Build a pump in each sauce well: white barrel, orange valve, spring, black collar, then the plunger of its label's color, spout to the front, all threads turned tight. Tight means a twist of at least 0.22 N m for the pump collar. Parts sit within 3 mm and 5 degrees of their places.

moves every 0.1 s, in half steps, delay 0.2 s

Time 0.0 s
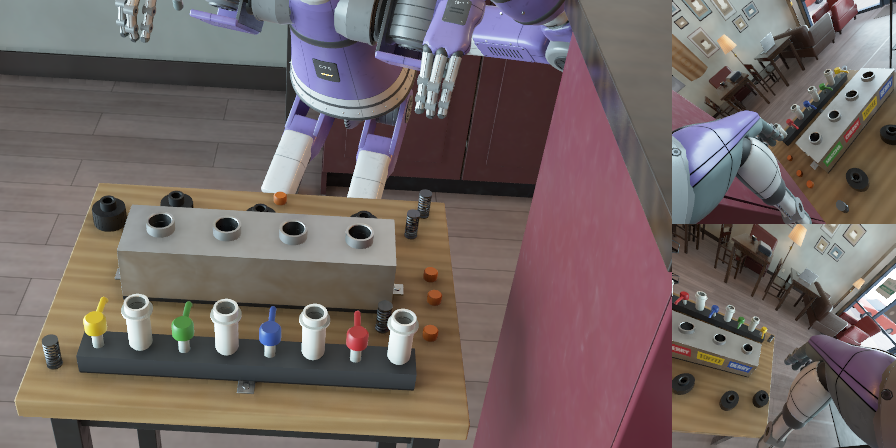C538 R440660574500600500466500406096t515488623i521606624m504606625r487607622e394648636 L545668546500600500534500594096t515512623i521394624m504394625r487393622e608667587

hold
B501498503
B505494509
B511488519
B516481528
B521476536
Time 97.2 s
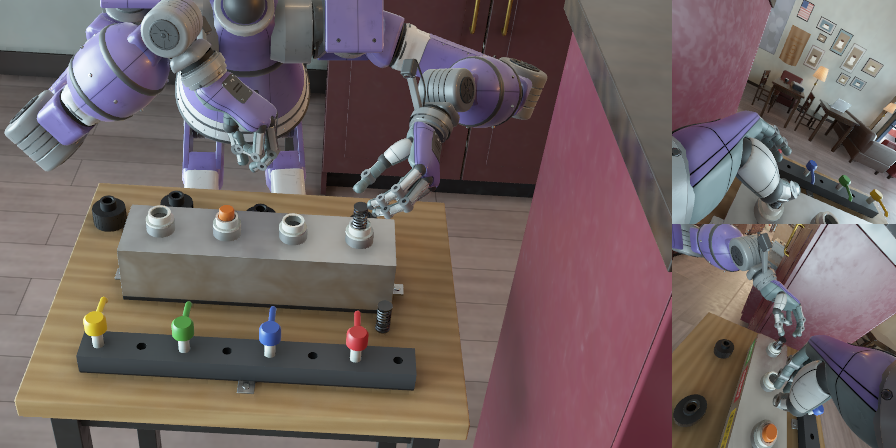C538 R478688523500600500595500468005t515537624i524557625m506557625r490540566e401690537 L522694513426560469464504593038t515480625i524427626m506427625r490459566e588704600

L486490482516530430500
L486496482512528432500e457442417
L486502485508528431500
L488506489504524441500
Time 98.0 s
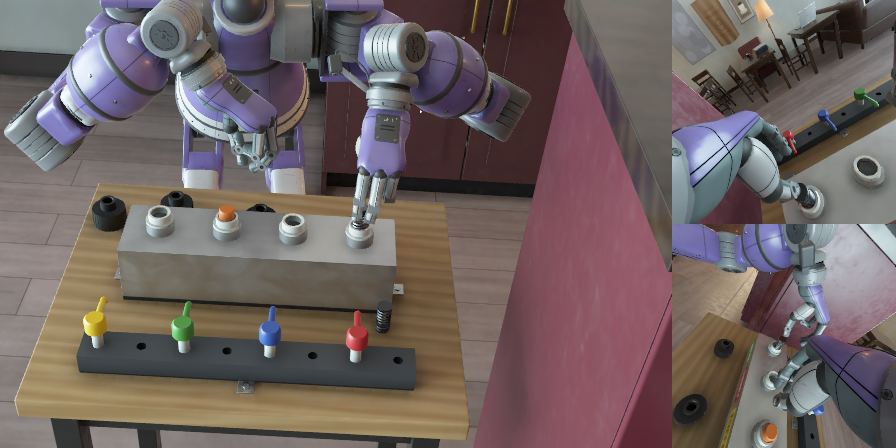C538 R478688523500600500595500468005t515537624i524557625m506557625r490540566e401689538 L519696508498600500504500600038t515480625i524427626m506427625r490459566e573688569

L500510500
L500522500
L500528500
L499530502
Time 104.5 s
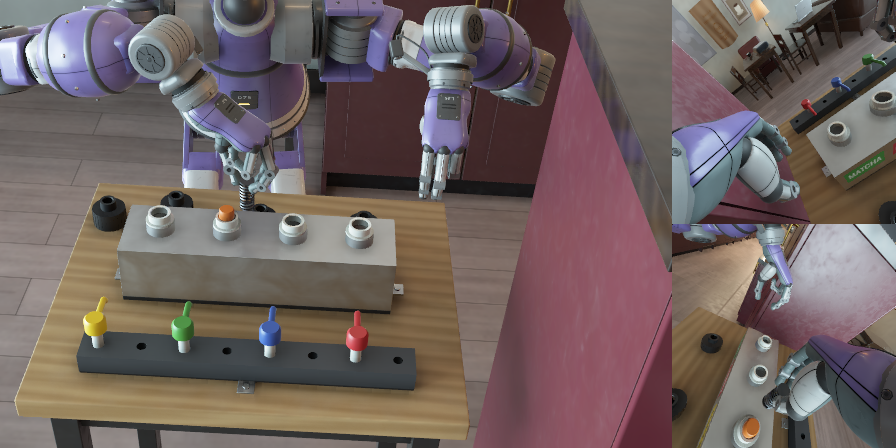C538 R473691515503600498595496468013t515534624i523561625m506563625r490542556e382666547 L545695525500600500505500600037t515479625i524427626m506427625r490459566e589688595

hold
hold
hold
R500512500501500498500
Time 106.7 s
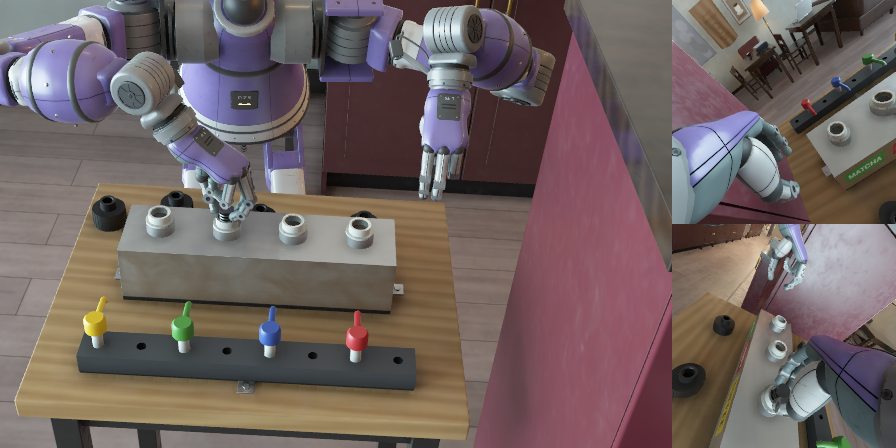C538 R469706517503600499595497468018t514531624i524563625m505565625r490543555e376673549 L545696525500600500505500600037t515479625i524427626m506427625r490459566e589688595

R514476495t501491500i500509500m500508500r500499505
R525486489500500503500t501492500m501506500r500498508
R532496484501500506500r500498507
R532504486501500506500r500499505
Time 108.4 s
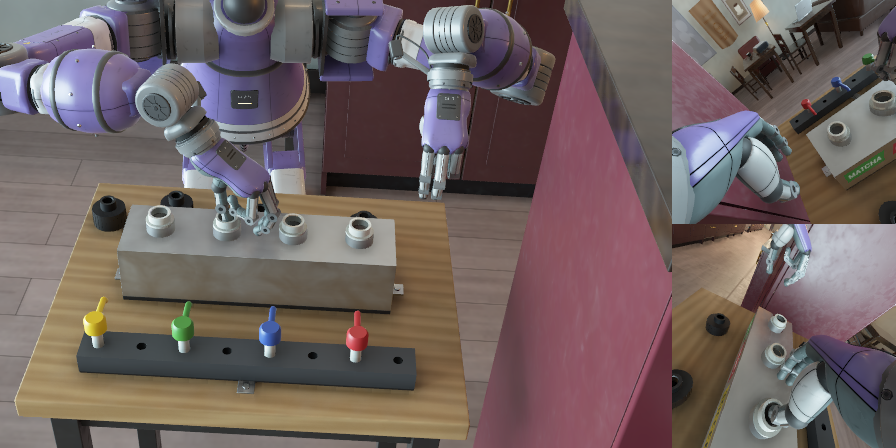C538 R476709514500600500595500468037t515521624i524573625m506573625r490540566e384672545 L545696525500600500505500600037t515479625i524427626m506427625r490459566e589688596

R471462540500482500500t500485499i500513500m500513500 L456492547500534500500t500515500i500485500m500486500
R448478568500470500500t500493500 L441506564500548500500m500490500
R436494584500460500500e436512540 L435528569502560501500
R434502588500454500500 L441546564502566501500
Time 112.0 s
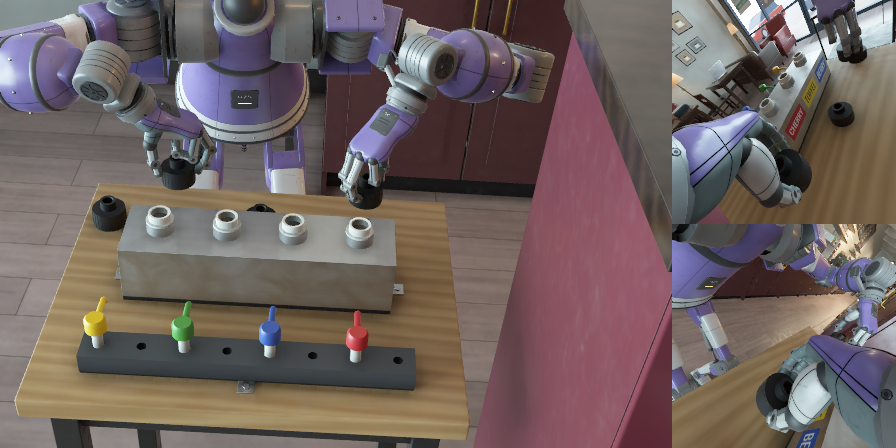C538 R448708550500600500596500527048t515515624i524577625m506577625r490541557e359679565 L522708542500600500557500582047t515486624i524423625m507424625r490458557e591693601

R551446416500546500500t502519497r500501499 L488446407500432500500t501482497i499506499m500511497r500499499
R556462410500544500500e552464456 L485468398500440500500t501481497i499507499
R558480406498542499500t501518497e556470457 L488496412500456500500t501482497
R560492408498538499500t501517497m500493498e557476460 L492510437498472499500
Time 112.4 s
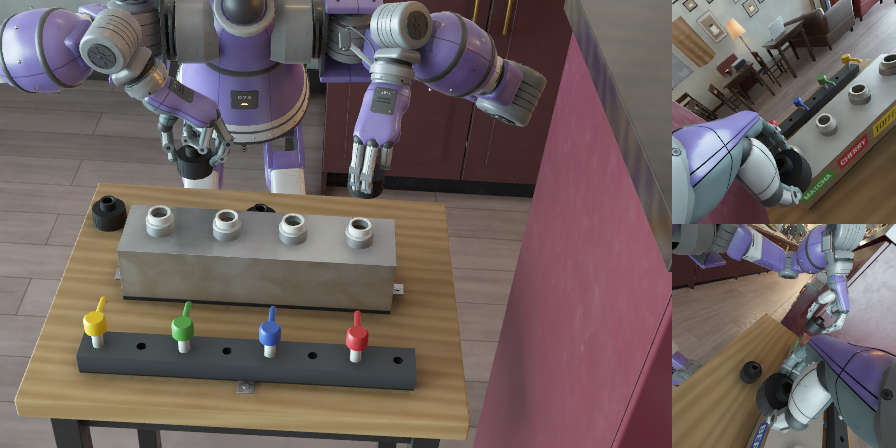C538 R459696534500600501600500494047t515515624i524577626m506576625r490543556e369672556 L520695524500600500512500599047t515486624i523423625m507424625r490457556e579688577

R550506425498528499500 L498512466498486499500
R533514448498516499500
R516512472
R505506489497502500500
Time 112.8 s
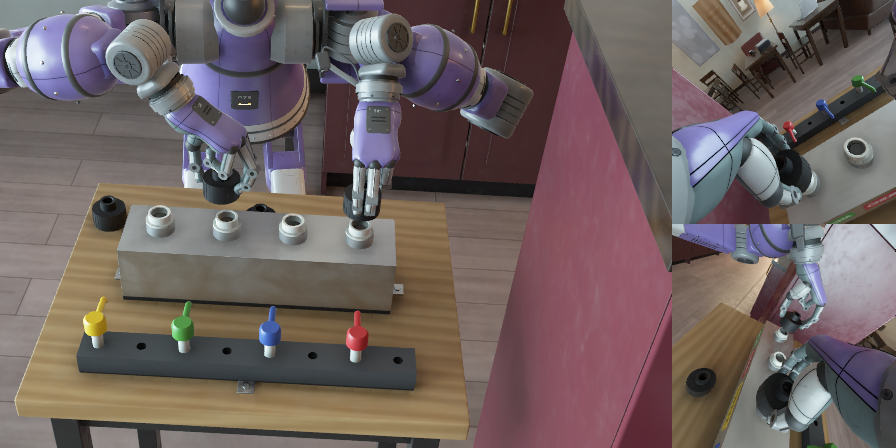C538 R469696518501600501596500473047t515515624i524577626m506576625r490543556e379669549 L520696515500600500498500600047t515486624i523423625m507424625r490457556e575688571

hold
hold
hold
hold
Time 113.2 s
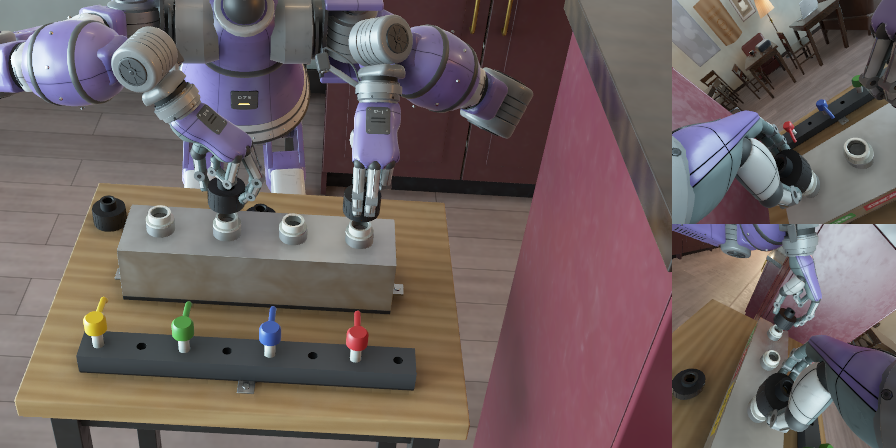C538 R470696517500600499596500473047t515515624i524577626m506576625r490543556e380669548 L519696515500600500499500600047t515486624i523423625m507424625r490457555e575688571

R500520500 L501518498
R500536497 L501536498
R500542497 L501542498502500501500
R500538500 L501538498
R500530500 L500530500
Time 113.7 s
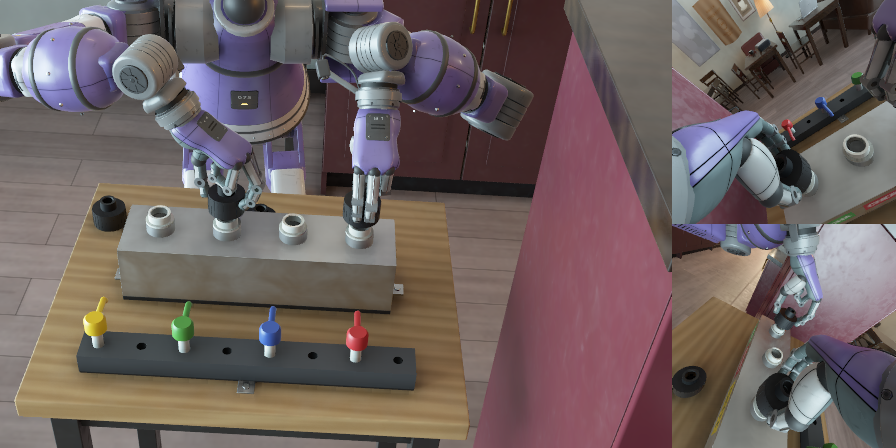C538 R470701516500600499596500473047t515515624i524577626m506576625r490543556e379672548 L520701515500600500499500600047t515486624i523423625m507424625r490457555e576692573

R500522500501508498500 L500522500500508500500
R500512500500542500500e490480510 L500514500500542500500
R499504502502580501500 L500506500500580500500
R500504500502600501500 L500504500500600500500
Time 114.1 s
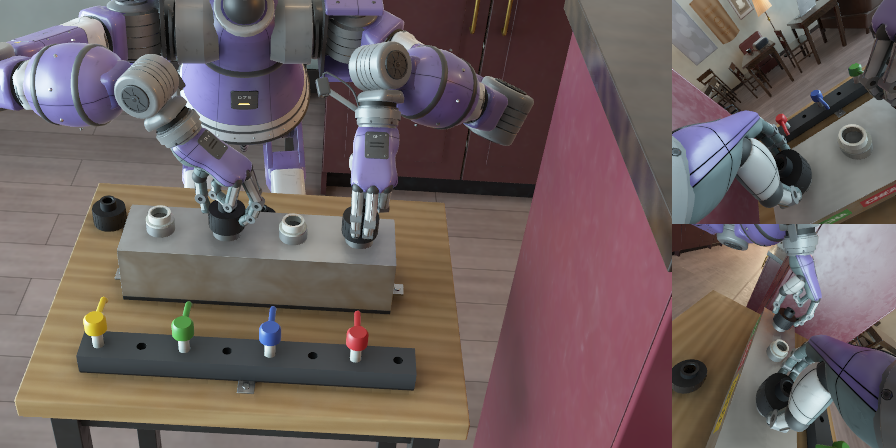C538 R470707516501600500594499467047t514515624i524577626m506576625r490543556e378672549 L520707515500600500505500600047t515486624i523423625m507424625r490457555e578694576

R500504500500604500500 L500504500500604500500t502481497m499511498
R500502500498580499500 L500502500500580500500t501481497
R500502500498540499500t504518497i499490498 L500502500499540502500
Lt499481497
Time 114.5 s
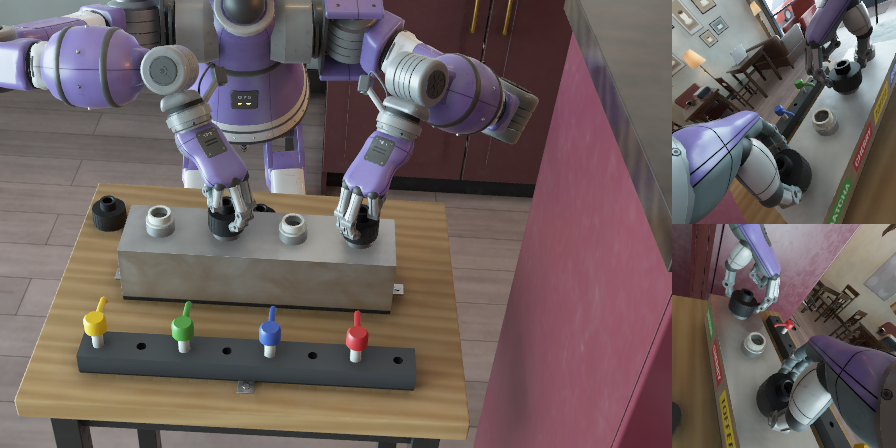C538 R470707516501600500552499414047t513515624i524577626m506576625r490543556e382665548 L520707515500600500567500574047t516486624i523423625m506424625r490457555e579697578

hold
Lt499483497i500506499m501510497
Rt501509499i499495499m500497499 Lt499492499i500503500m500505499
R502500501502500501500t499500500i500500501m500501500 Lt501500500i499500500m499500500
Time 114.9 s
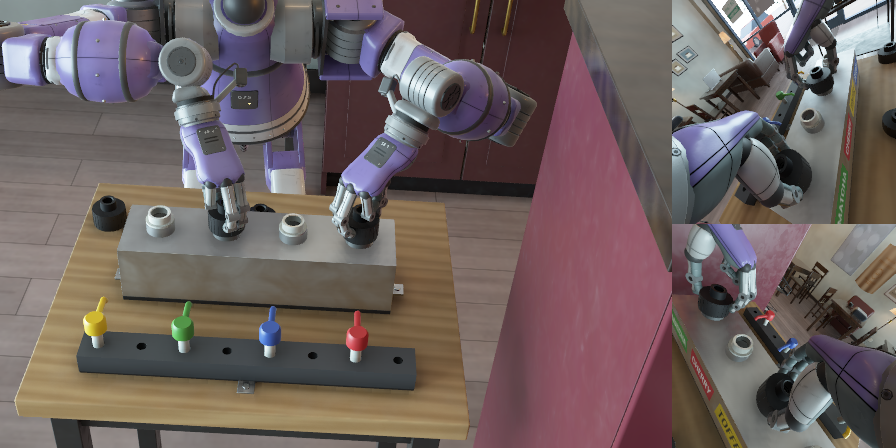C538 R470707516501600499543499410047t514515624i524577625m506576625r490543556e383664548 L519707515500600499574500568047t516486624i523423625m506424626r490457555e579697578

Rt500499500i500501500 Lt500501500i500499500m499499500
Rt500498500i500501500m500501500 Lt500501500i500498500m500498500
R500488500t501498500i500502500m500502500 L500488500t500502500i500498500m500498500e500486497
R501468498t501497500i500503500m500503500 L500466500t500503500i500497500m500497500
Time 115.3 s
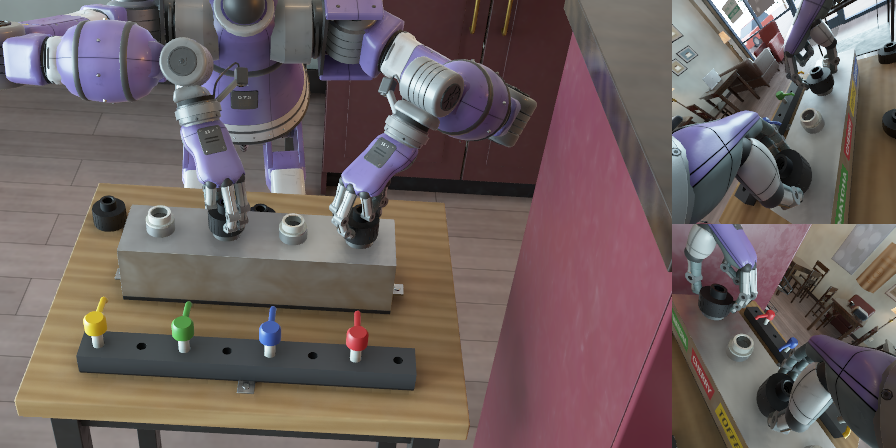C538 R470707516501600500543500410050t513513624i524578626m506578625r490543556e383664547 L519707515500600500574500568050t516488624i523422625m505423626r490457555e579697578

R495466476t501494500i500507500m500507500r500499504 L478464499t500506500i500494500m501492500r500502504
R484488447t501496500r500499505e499500502 L444488499t499503500r500503506
R483506448i500504500r500499506 L445506497r500503507
R493512482i500501500r500499505 L481514499r500501506
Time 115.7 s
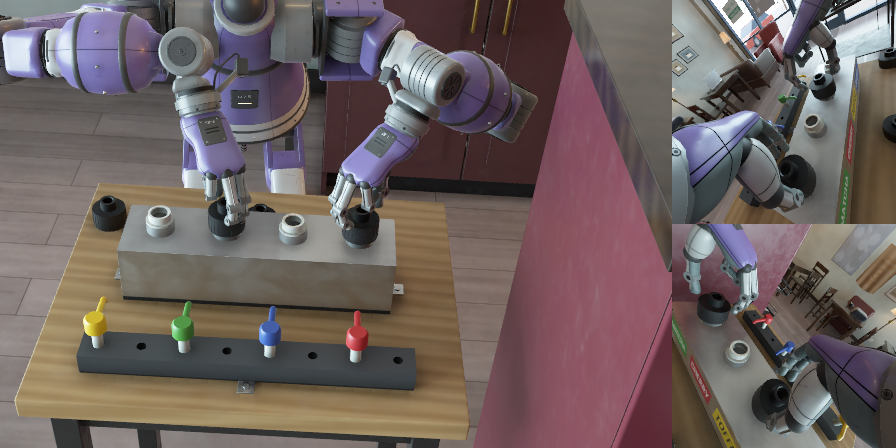C538 R469702513501600500543500410060t514509624i524584626m506583625r490542558e383662548 L516702515500600500574500568060t516492624i523417626m506417626r490458558e576694574

R514510518r500499505 L522510494r500500504
R536508536 L546510481t499500500r500499503
R551506525 L541510461
R558506498t504500501 L520510443t497500500r500500501
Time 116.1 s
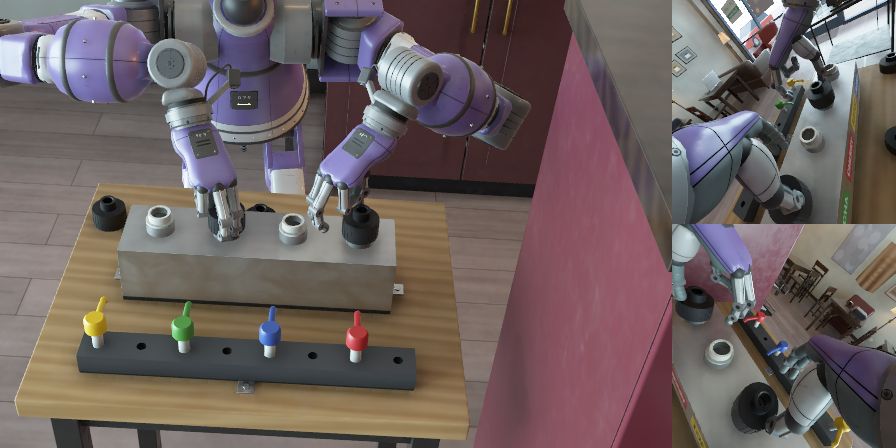C538 R470704512501600500543500410063t512508624i524586626m506586625r490541565e385663547 L515703513500600500573500568062t517492624i523415625m506414626r490460565e576695574

R548506468500500500500 L487510443
R526506444t505507501e532500486 L458510459t496496501
R491506441t500512501 L445508490t498493501
R457504451t494514501 L445508522t501491501
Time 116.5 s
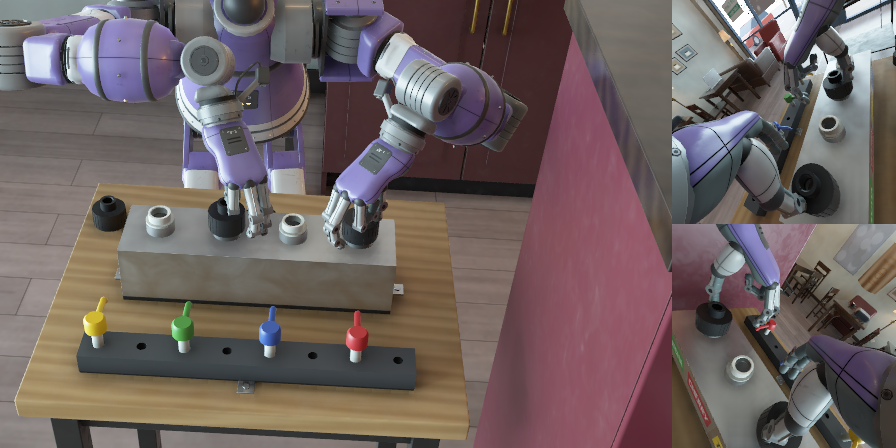C538 R480704508500600501544501410072t522499624i524586626m506586625r490541566e394662543 L514704504500600501574499568069t512498624i523415625m506414626r490460566e571694568

R438506480t492509500 L466508547t505490501
R437508516t490500500 L496510559t511492501
R461506546t489494500 L531510550t513497501e543506546
R493506564t491486501 L556512528t513503501
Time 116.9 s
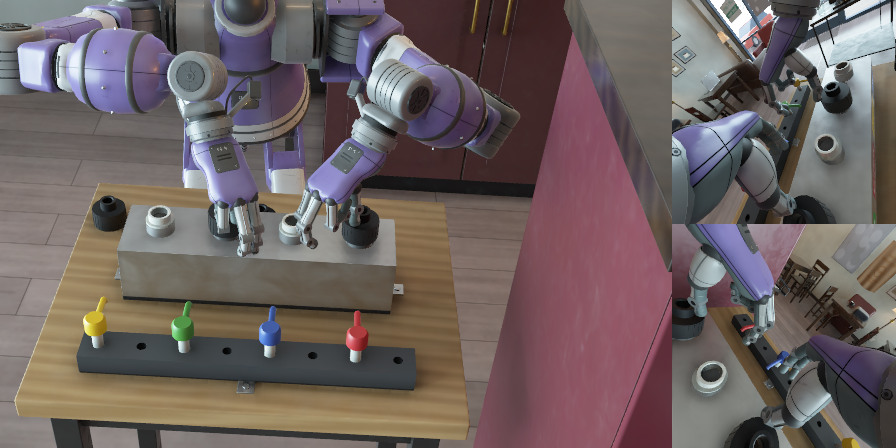C538 R472704502501600500543500410049t521521624i524586626m506586625r490541566e387664546 L507704509501600500574500567057t506487624i523415625m506414626r490460566e571695568

R529506556t498482501 L561512495t509508501
R554504532t505486501 L549512464t503510500
R560506499t507490500 L524512443t496516501
R552506466t508495500e550496479 L493512438500500500500t487513501
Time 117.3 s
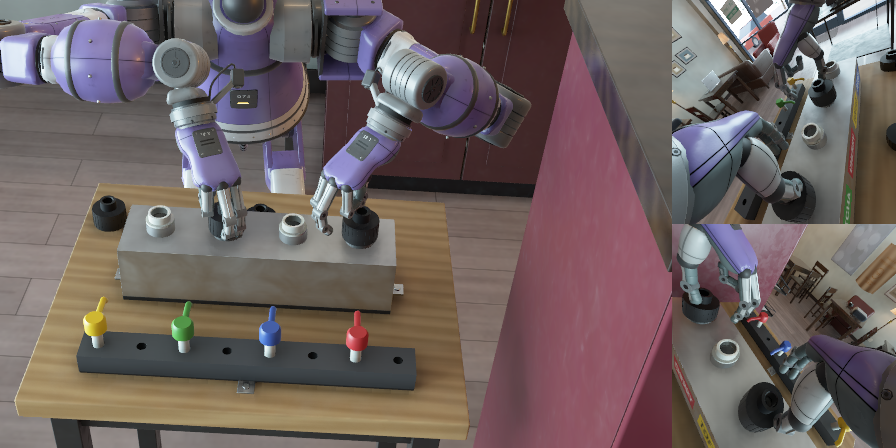C538 R471705513500600500544500410061t506510624i524586626m506586625r490541566e387663546 L515704512500600500574500567050t528480624i523415625m506414626r490460566e576695573

R524504446t509502501e528500488 L462510457t487502500
R489504437t504508501e502508497 L441508486t489493500
R457506454t496510500e475512507 L446508520t496490500
R435506480t489511500 L463508547t502490501
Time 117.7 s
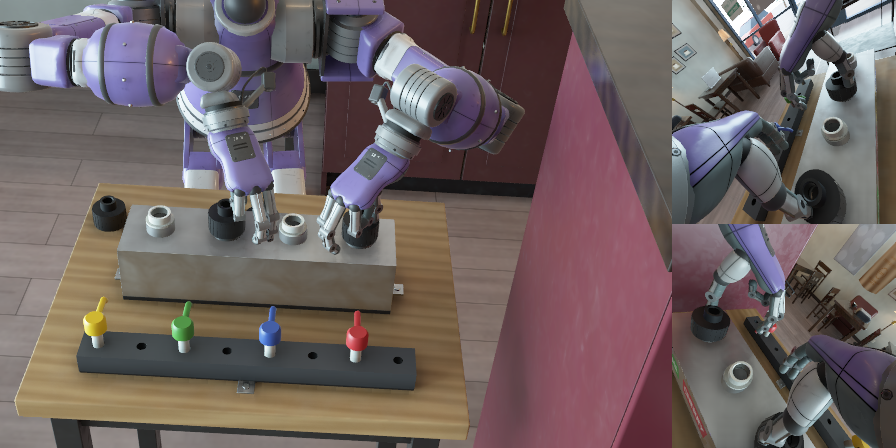C538 R480705507500600501543501410074t524497624i524586626m506586625r490541566e394663543 L513705503500600501574499568073t514503624i523415625m506414626r490460566e570694567

R437508516t485503500 L498508558t509492501
R457508548t488493501 L530508554
R494508562t489485501 L554510527t513506501
R529506558t497482501 L564510494t509510501
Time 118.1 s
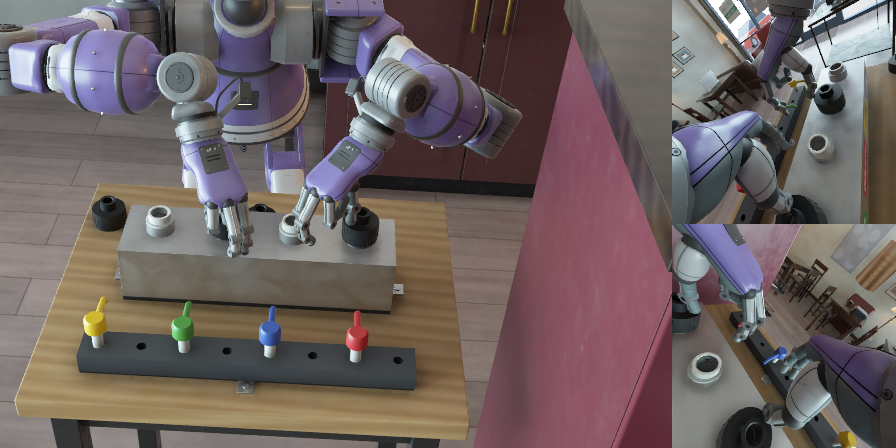C538 R469705504501600500543500409047t516523622i524586626m506586625r490541566e384664547 L508704511501600500574499567053t508482623i523415625m506414626r490460566e573695570

R553504529t502488500e539486484 L547510463t504510501
R558506495t504492501e553486479 L520510443t498510501
R546504467t506496501 L487510443t495507501
R523504445t508503501 L459510458t494500500
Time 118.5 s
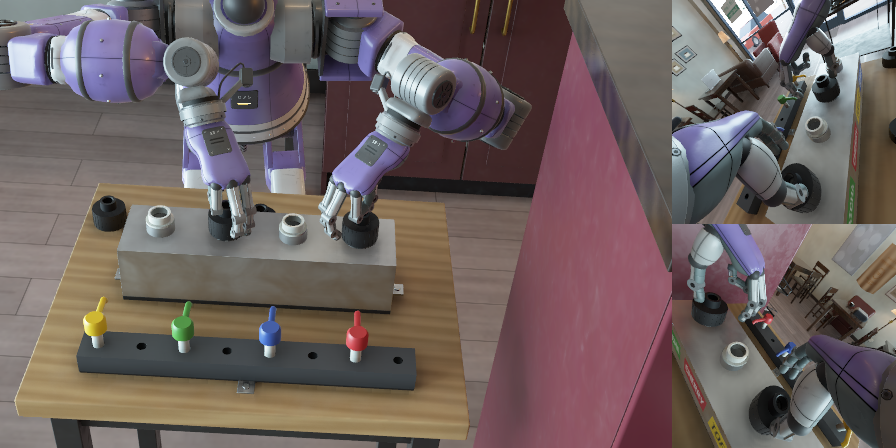C538 R475705513500600500544500410068t507503623i524586626m506586625r490541566e390662545 L517705510500600500574500568063t525493624i523415625m506414626r490460566e574695572

R491504441t504510501 L445508490t494493500e478498479
R457504451t495514501 L445508522t498489501
R437504478t492513501 L463508547t503488501
R431508514t486506500 L492508561t511491501
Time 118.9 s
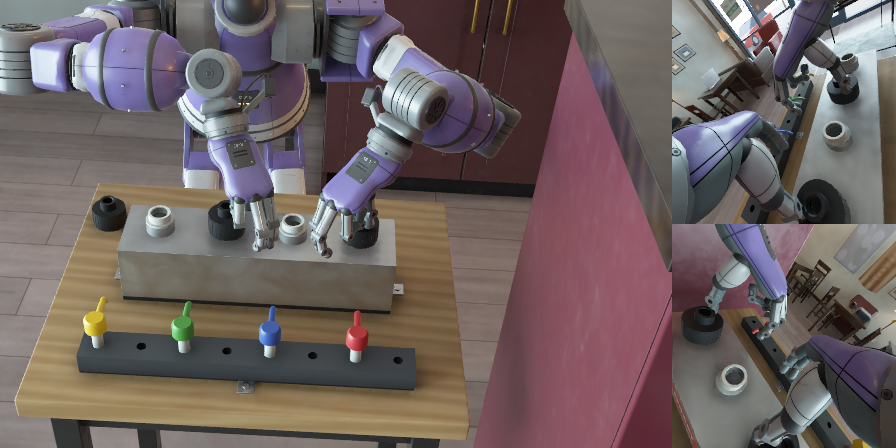C538 R479705504501600501543501410071t530500624i524586626m506586625r490541566e393663543 L511705504501600501574499568070t508500623i523415625m506414626r490460566e570694567

R457508548t487496500 L528508553
R490508565t486486501 L558510530t514505501
R529508556t494480501e511488498 L559510494t508508501
R552504533t503484500e538484486 L550510462t504510501
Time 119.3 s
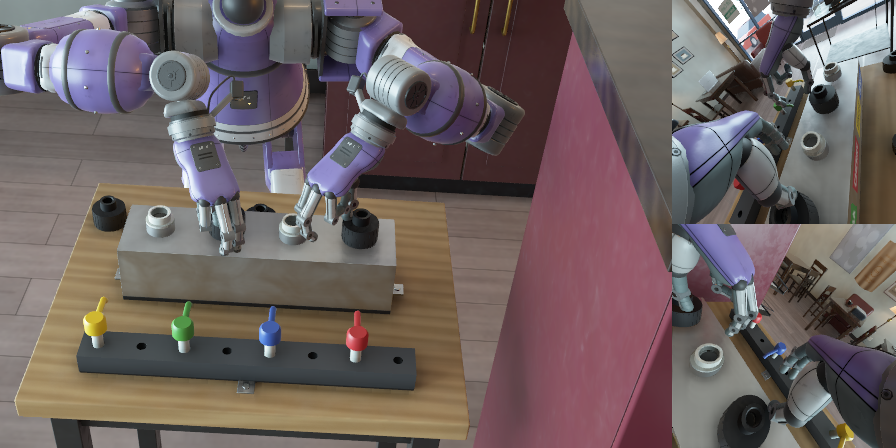C538 R468706507501600500543500410048t509523623i524586626m506586625r490541566e384665547 L510705513501600500574499567053t515483624i523415625m506414626r490460566e575696573

R541498518t506490500 L535504466t497511501
R508490516t508494501 L526496492t492508500
R487488515t508498501 L516492512t490503500
Rt505504501 Lt494499500
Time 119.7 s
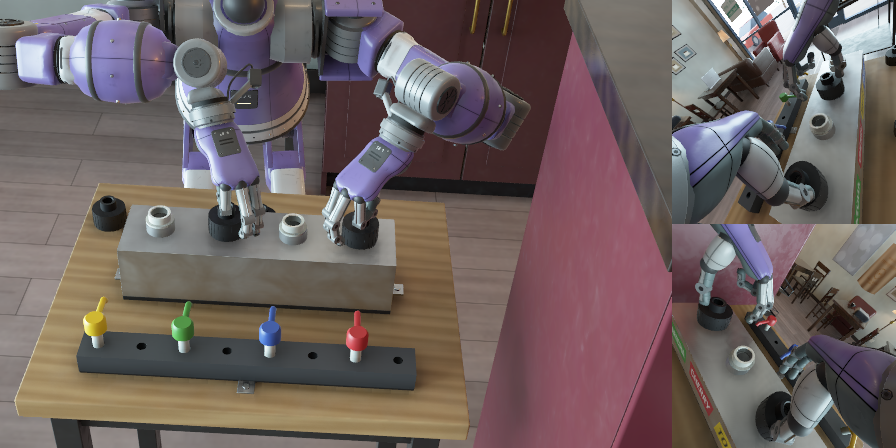C538 R476706514500600500544500410068t509503623i524586626m506586625r490541566e389662545 L519705509500600501574499568064t524493625i523415625m506414626r490460566e576695574

Rt503507501 Lt495497500
R501500498
Rt500503500
hold
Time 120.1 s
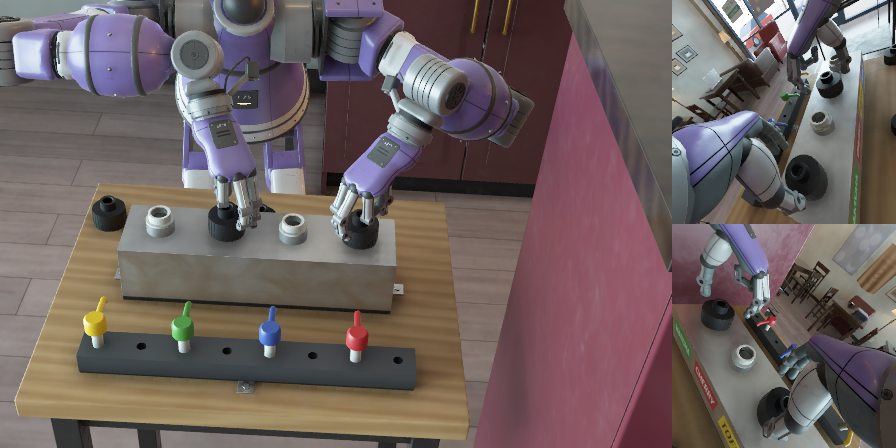C538 R474704516500600500543500410064t515507625i524586626m506586625r490541566e387662546 L520704511500600500574500568063t515493625i523415625m506414626r490460566e577695575

hold
R500500500
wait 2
R483504503500502500500 L497504518500502500500
R472510504500504500500t500503500i500498500m500497500 L495510531500504500500t500498500i500502500m500503500
R478518503500506500500t500508500i500492500m500492500 L494516525500506500500t500492500i500508500m500509500
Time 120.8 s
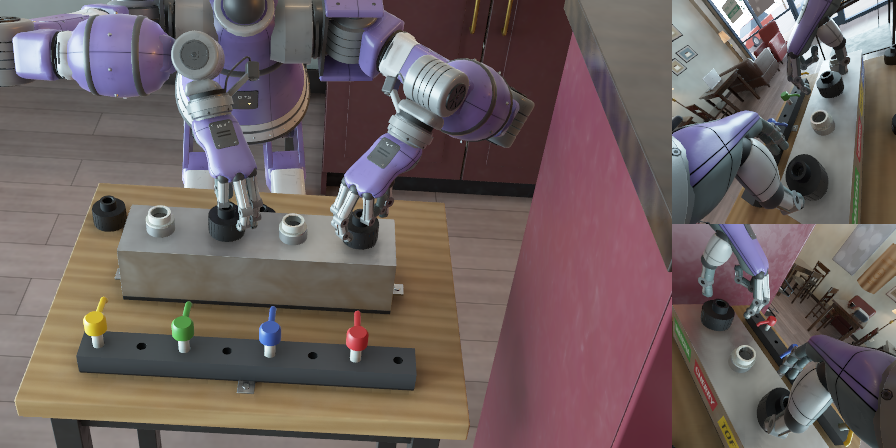C538 R473704516500600500543500410063t515508624i524586626m506586625r490541566e386662546 L520705512500600500574500567063t515493624i523415625m506414626r490460566e578695576

R492522501500506500500t500512500i500489500m500488500 L497520508500506500500t500488500i500512500m500512500
R498520499502506501500t500501500i499500500m501500500 L501520498500506500500t500489500i500506500m500506500
R498514499502506501500t501509499i499498499m500497499r500500499 L501514498500506500500t500502500i500505500
Rt502523495i499491498m500490497r500500497 L500510500500506500500t500488498i499506499m500506498r500500499
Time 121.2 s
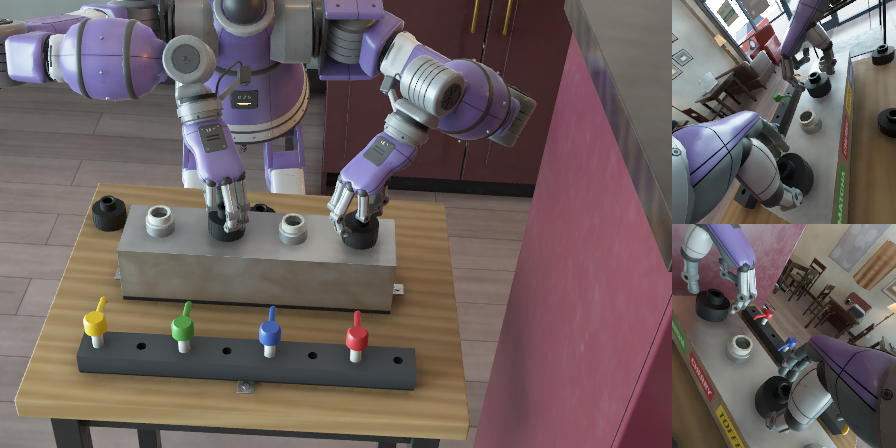C538 R470708516501600500540500408049t515515625i524578626m506578625r490541566e384664547 L519708515500600500576500565048t515486625i524423626m506423626r490460566e579697578

R501504498500506500500t503535490i499483497m499483495 L500508500502508501500t501473495i499513498m500514496r500500497
R501502498500520500500t503535490i499483497m500483495r500500497 L501504498500520500500t503461489i498517496m500518494
R501500498500534500500t503536489i498481497m500481495r500500497e526484492 L501504498500532500500i499517496r500500497
R501500498499540502500 L500504500500538500500t501462488i499519495m499519494r500500497
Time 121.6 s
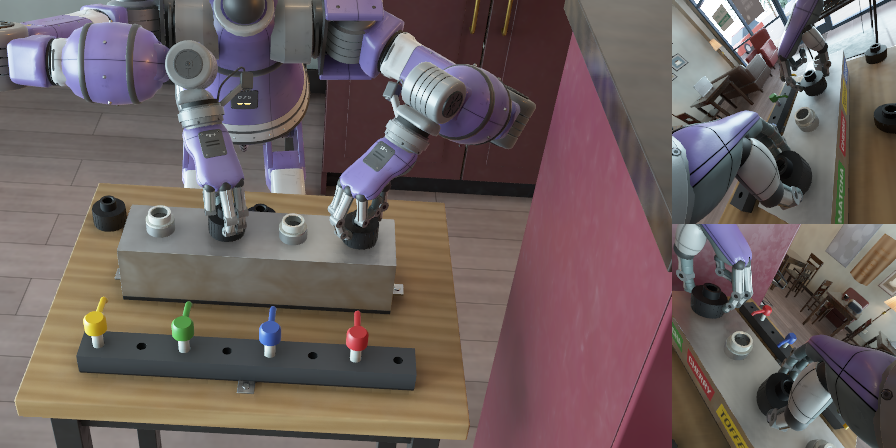C538 R470709517500600501535500406046t515517624i524578625m506578624r490541563e386664546 L519709515500600500580501560047t516486624i523424625m506424625r490460564e579698578

R501502498499540502500t506536489i497483497r500500497 L498504499500540500500t499464490
R498502499500530500500t509533491i497485497m499482496 L497504500501532498500t497466491i498519496m500517495r500500497
R497502498500520500500t511530492i498487497m499484496r500501497 L499502502501522498500t494469492i499518497m501515496r500499497
R500500500500494500500t512528493i498488498 L500500500500494500500t492470492i499517497m501514496
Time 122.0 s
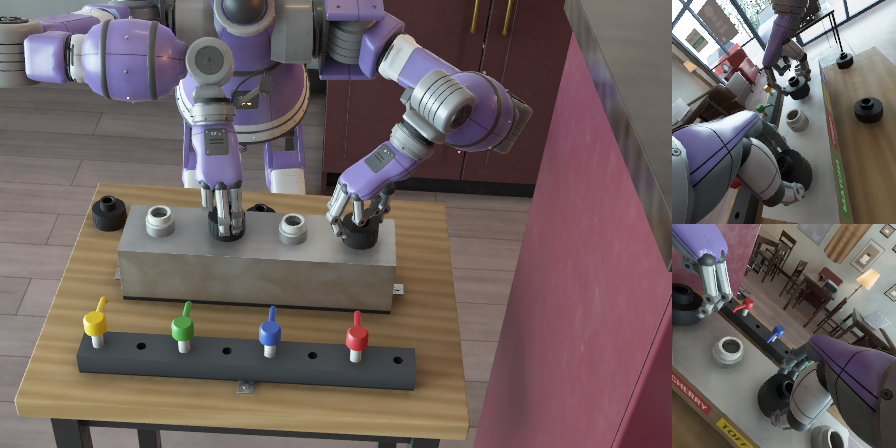C538 R470709517500600500509500400045t509517624i525576625m507579625r490541559e392661544 L520709515499600499592501538045t521485624i523423625m505425625r490460561e576698574

Rt513529493i497488498r500501498 Lr500499498
R500500500500496500500r500501499 Lt492470493r500499498
Li499516497
hold
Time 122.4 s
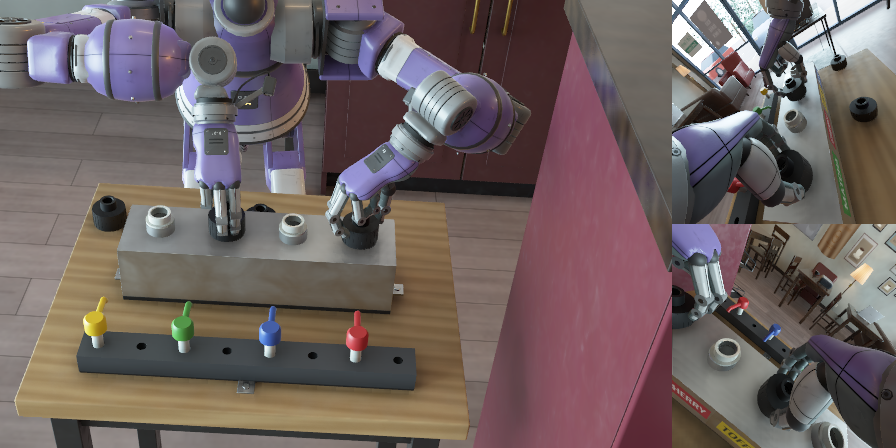C538 R470709517500600500511500401046t512517624i525577625m507578625r490542557e391661544 L519709515500600500592500540046t519485624i523424625m505425625r490459558e576698575

Rt508519497i498491499m499490498 Lt495480496i500511498m501509497
Rt502505500i500498500m500497500 Lt499495500i500502500m500502500
R500498500t500499500i500501500m500501500 L501498498t500501500i500499500m500499500
Rt500499500i500502500m500501500 Lt500501500i500499500m500499500
R500492500t501499500i500502500m500502500 L500494500t499501500i500498500m500498500r500500501
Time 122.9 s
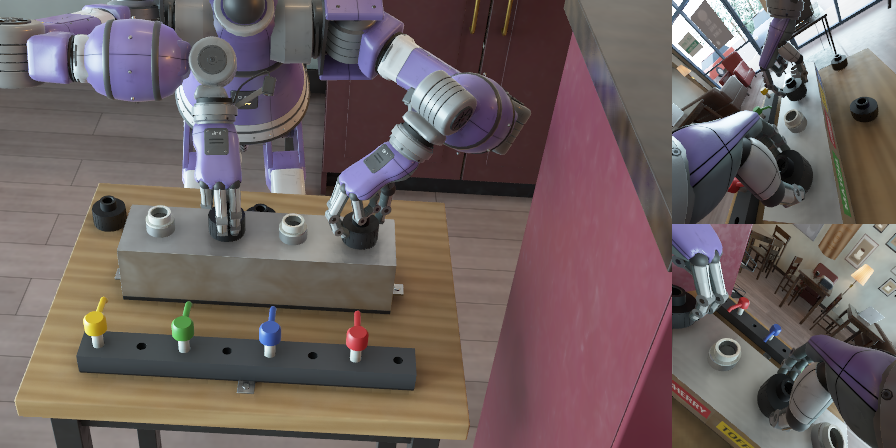C538 R470709517500600500510500401049t511515624i525578626m507579625r490542556e391661544 L519708515500600500592500539049t520487625i523423626m505424626r490458557e576698575

R500470500t501498500i500502500m500502500 L500476500t499502500i500498500m500498500
R505450504500494500500t501492500i500506500m500507500r500499502 L500452500t499506500i500493500m500493500r500501503
R521444515500472500500t502489500i499511500m500511500r500499505 L500428500500492500500t498509500i500489500m500489500r500501505
R537456520500450500500t502491500i499509500r500499505e498488506 L503414500500482500500t497507500m500490500r500501506
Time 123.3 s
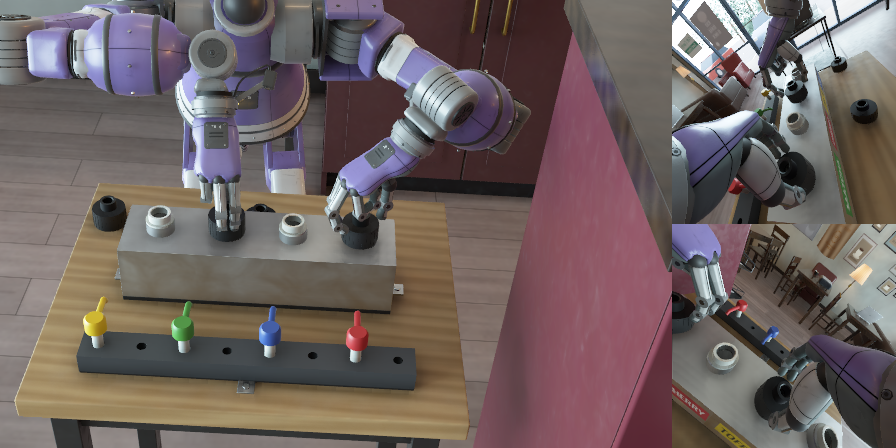C538 R470703517500600500511500401055t512512624i525581626m507583625r490542557e391659545 L520703515500600499592500539055t519490625i523419626m506420626r490458558e575696573

R556476511500434500500t502496500m500503500r500499506e505504496 L510408500500472500500m501494500r500501505
R566492501500426500500i500501500r500499505e512520487 L522410501500464500500t498501500i500499500r500501504
R566500501501422498500t501500500e519530481 L540422499500462500500
R556504508501420498500e515532483 L552442496500466500500
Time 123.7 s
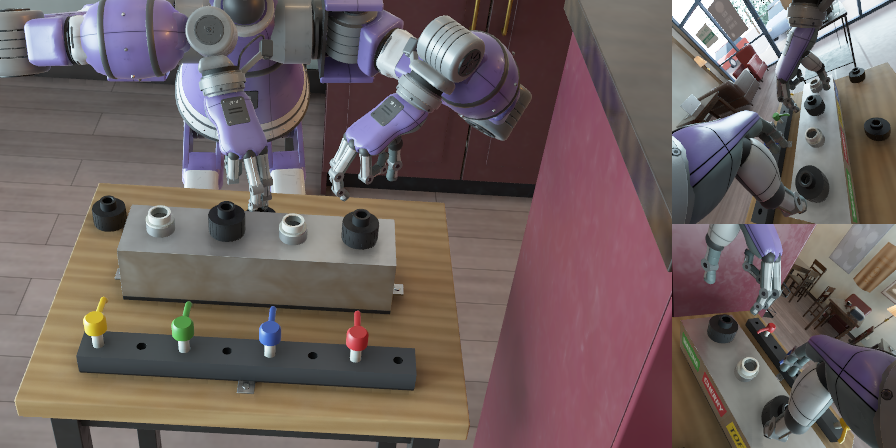C538 R481697520499600500553501415071t514504624i524590626m507590625r490540564e393659544 L522685515500600500583500555071t516497625i523410626m506411626r490460564e574686570

R542514523500420497500r500500501 L550476497500476500500
R524526538498422499500 L536502499500486500500
R506540554500422500500 L518508499
R490550565500422500500m499500500 L506504499
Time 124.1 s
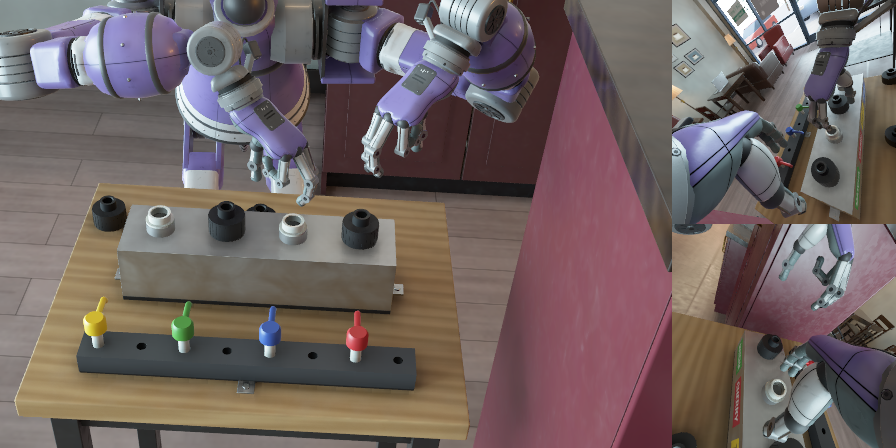C538 R490699524500600500591500458071t515504624i524590626m507590625r490540566e395667541 L531678514500600500571501570071t516497625i523410626m507410626r490460566e577682574

R476558574501424498500
R466562577501426498500e474554506
R462568576500428500500
R464570566500432500500
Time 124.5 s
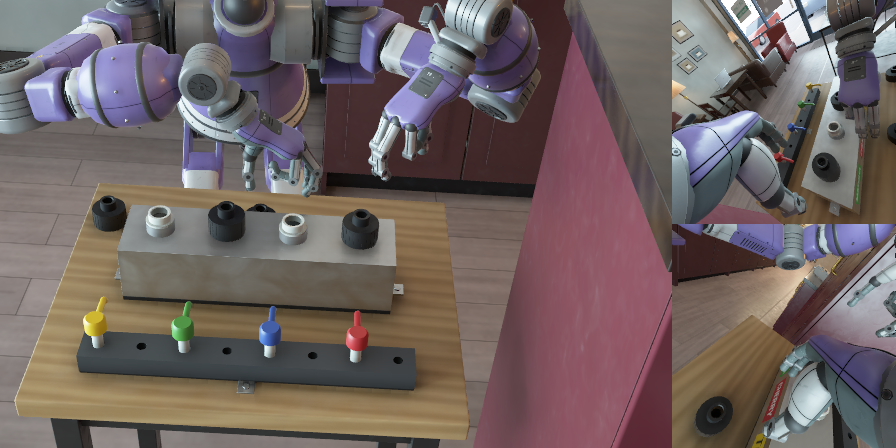C538 R486711539501600500599499512071t515504624i524590626m506590625r490540566e391679541 L532678514500600500571501570071t516497625i523410626m507410626r490460566e577682574

R474566546502446501500
R488550523502464501500
R496528509500482503500
hold
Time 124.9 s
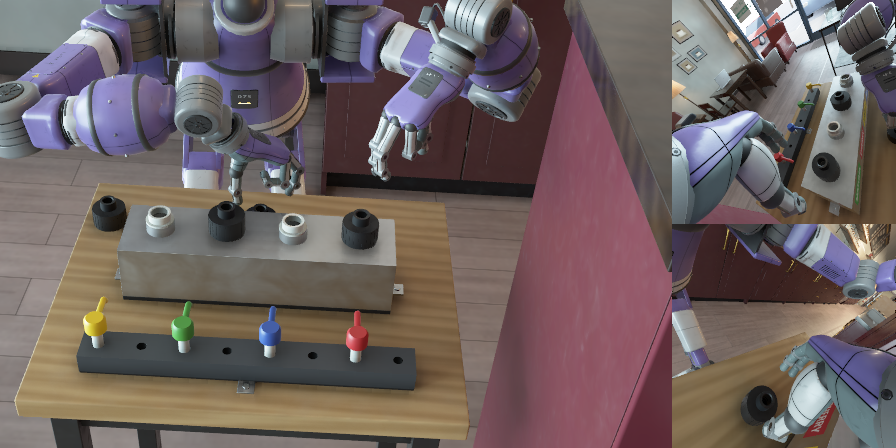C538 R481724549501600500587499549071t515504624i524590626m506590625r490540566e389689542 L532678514500600500571501570071t516497625i523410626m507410626r490460566e577682574

hold
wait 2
R501500498
R502500497
hold
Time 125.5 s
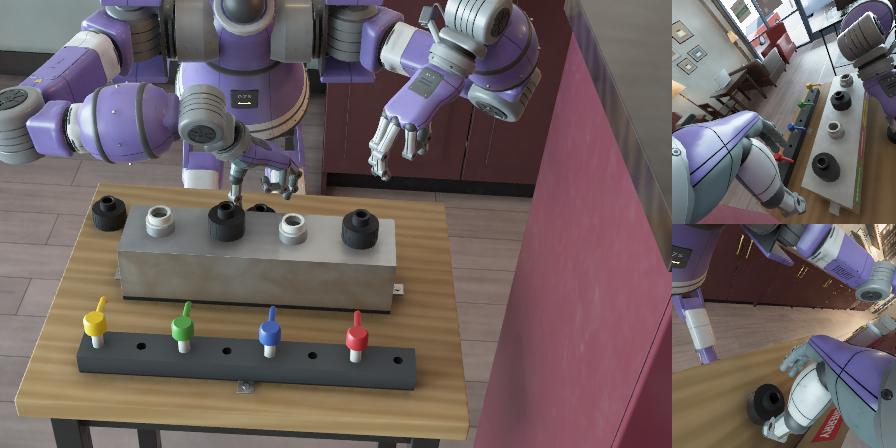C538 R481725549500600500586500552071t515504624i524590626m506590625r490540566e390690541 L532678514500600500571501570071t516497625i523410626m507410626r490460566e577682574

hold
R500518500
R500536500t500503500i500498500m500497500
R500544500t500509500i500493500m500492500
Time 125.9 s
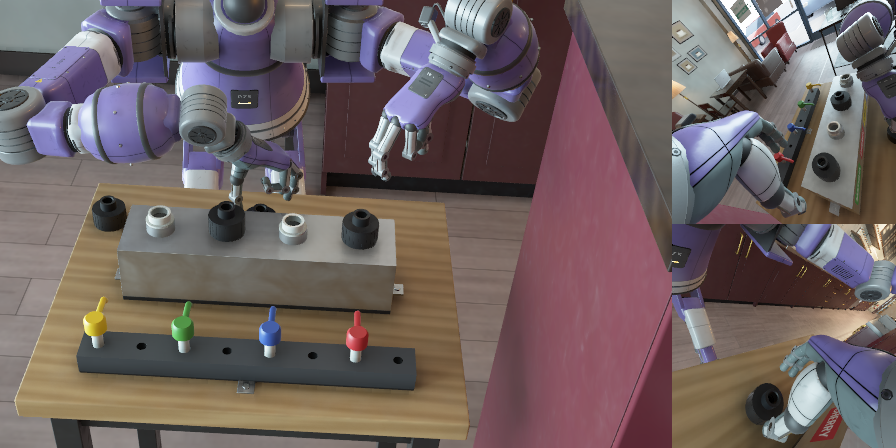C538 R481726549500600500586500552071t515504624i524590626m506590625r490540566e390691541 L532678514500600500571501570071t516497625i523410626m507410626r490460566e577682574

R500542500t500512500i500489500m500488500
R500528500t500512500i500489500m500488500
R500518500t501503500i499499500m500498500e497502500
R500508500t501515498i499494499m500494498r500500498
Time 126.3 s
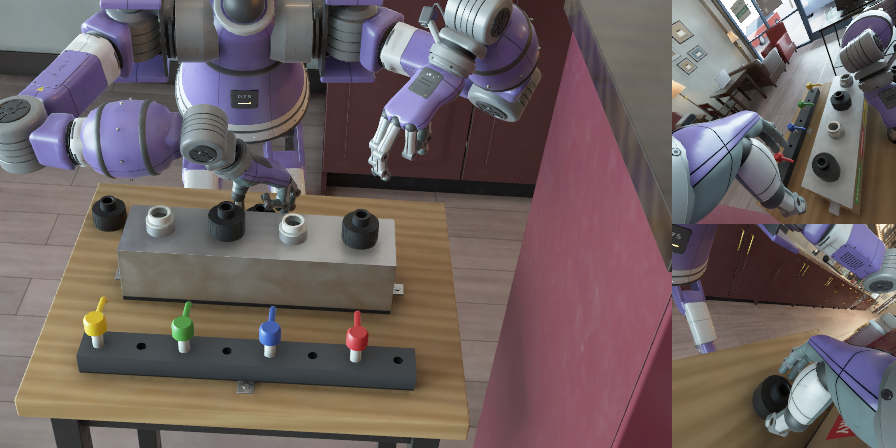C538 R481734549500600500586500552050t515514624i524580626m506579626r490540566e389695542 L532678514500600500571501570071t516497625i523410626m507410626r490460566e577682574

Rt503528494i498488498m500488496r500500497
Rt503535490i499482497m500483495
Rt502532491r500500497
Ri498481496m500483495r500500497
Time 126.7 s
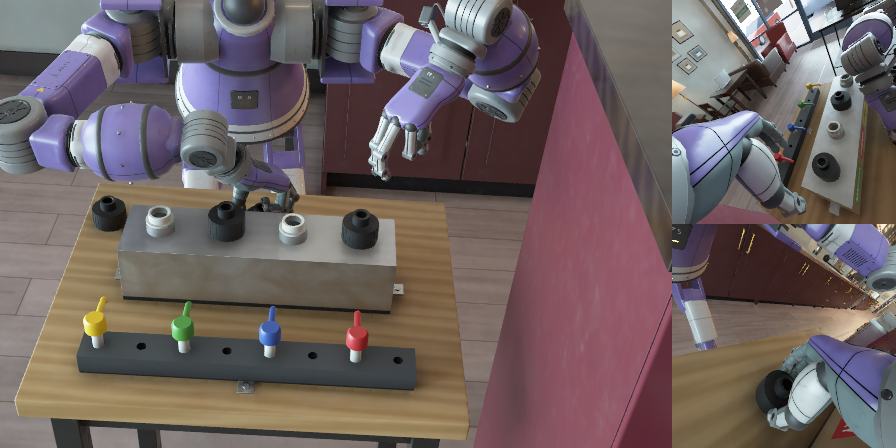C538 R481736549500600500586500552046t515518624i524580625m506578625r490540563e389695542 L532678514500600500571501570071t516497625i523410626m507410626r490460566e577682574

R500496500t502528493i498483497m500484496
R500478500500502500500t502524494i498486498m500487497r500500497
R501452498500508500500t502520496i499489499m500490498
R502426494500516500500t501516497i499491499m500491498r500501497
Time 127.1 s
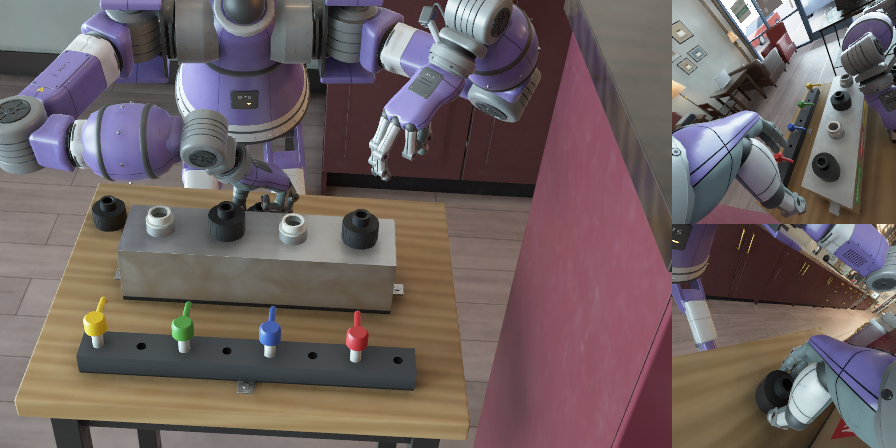C538 R481734549500600500586500551046t515518624i524579625m506577625r490540560e389694542 L532678514500600500571501570071t516497625i523410626m507410626r490460566e577682574

R503412490500522500500t501514498i499492499m500493499
R506402482500528500500t501512498r500501498e498438499
R512404474501532498500r500501499e503436500
R518408459501536498500t501515497i499491499
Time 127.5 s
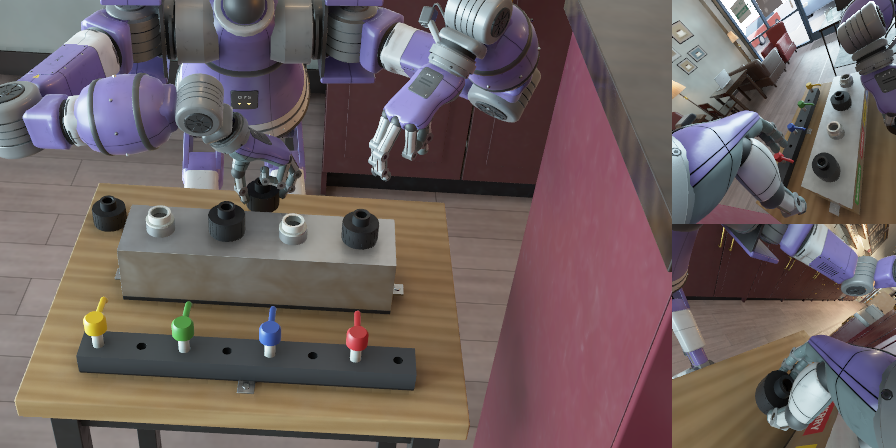C538 R481716547500600500593500538047t515517624i524579625m506577625r490541557e389684542 L532678514500600500571501570071t516497625i523410626m507410626r490460566e577682574

R523418445500538500500t501517497m500492498r499501499
R528438431500536500500t501519497i499490499m500491498r499501499
R533450418498534499500i499489499
R536472413498532499500t501520497e540474492
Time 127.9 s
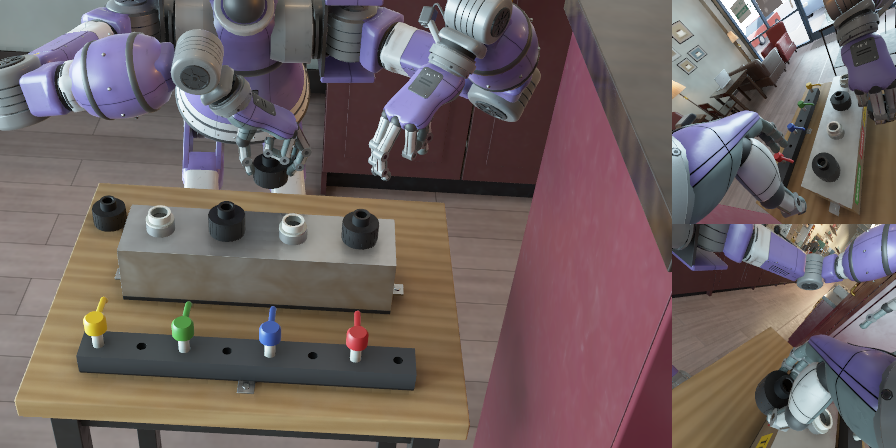C538 R486699536500600500599500512046t515517624i524579625m506577625r490543556e393673541 L532678514500600500571500570071t516497625i523410626m507410626r490460566e577682574

R535488414500528500500t501519497e541482491
R528504431500520500500i499490499e533492492
R519512450497512500500t501517497
R509510474i499491499m500492498
